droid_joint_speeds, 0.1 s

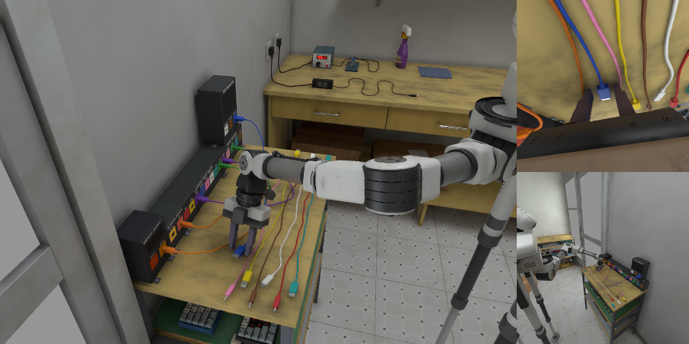R joints -56 101 108 95 -79 -81 -119, 783 187 15, 8 38 -92, -98 21 0, 37. Torso joints 592. Base. Camera 525 847 721, 25 -79 -56, -96 -29 -2

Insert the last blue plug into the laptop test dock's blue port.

[0.00, 0.00, 0.00, 0.00, 0.00, 0.00, 0.00, 1.00, 0.000, 0.000, 0.000, 0.00]
